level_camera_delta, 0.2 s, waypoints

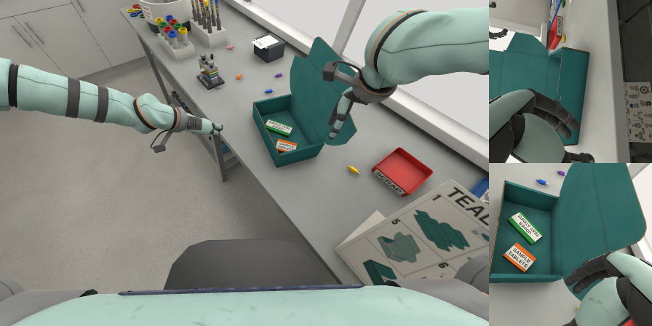R 206 332 295, -18 94 -29, 39 34 86, 56, tips 13 5 105, 18 73 106, 3 73 106. L -110 465 392, 9 86 51, -100 7 6, 29, tips 12 -19 105, 18 -60 105, 3 -60 105. Base. Head -1 55. Camera 568, 0 86 51, 100 0 0

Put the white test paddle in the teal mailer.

R590500480481527479501t500500500i500501500m500500500 L500500500499500500499t500500500i500500500m500500500 B501500500 E499498
